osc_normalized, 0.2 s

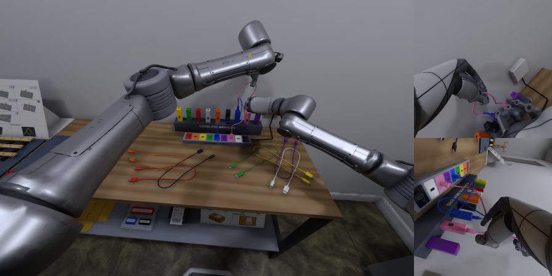R 779 -162 183, 88 2 -47, 2 100 8, 14, tips 15 29 134, 16 72 136, 6 47 79, -11 44 72. L 809 -153 279, 13 -4 -99, -94 31 -14, 0, tips 19 -47 122, 20 -57 124, 7 -49 68, -11 -47 60. Base. Head 4 42. Camera 141 4 557, 73 6 -68, 7 -100 0

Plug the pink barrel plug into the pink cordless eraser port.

[-0.241, -0.062, 0.057, -0.024, 0.063, 0.118, 0.74, 0.000, 0.000, 0.000, 0.000, 0.000, 0.000, 0.000, 0.000, 0.000, 0.000, 0.000, 0.000, 0.006, 0.002, -0.007, -0.011, -0.012, 0.000, 0.99, 0.000, 0.000, 0.000, 0.000, 0.000, 0.000, 0.000, 0.000, 0.000, 0.000, 0.000, 0.000, 0.000, 0.000, 0.000, 0.000, 0.000]
